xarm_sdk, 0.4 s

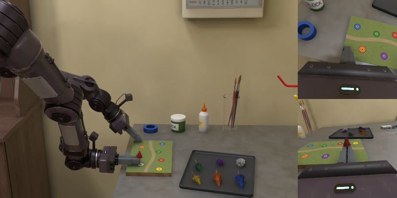R 551 -161 832, 62 -78 -4, -78 -62 0, 2. L 690 -43 831, 46 -46 -76, -71 -71 0, 0. Camera -355 -998 1468, 72 62 -32, 65 -76 -2
right.set_servo_cartesian([551.2, -161.4, 831.9, -179.2, -87.8, -52.4])
right.set_gripper_position(18)
left.set_servo_cartesian([689.6, -42.9, 830.6, 179.9, -40.5, -44.9])
left.set_gripper_position(0)

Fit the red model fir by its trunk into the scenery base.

right.set_servo_cartesian([556.0, -166.2, 827.8, -178.6, -87.7, -52.9])
right.set_gripper_position(42)
left.set_servo_cartesian([689.5, -42.6, 830.2, 179.9, -40.5, -44.9])
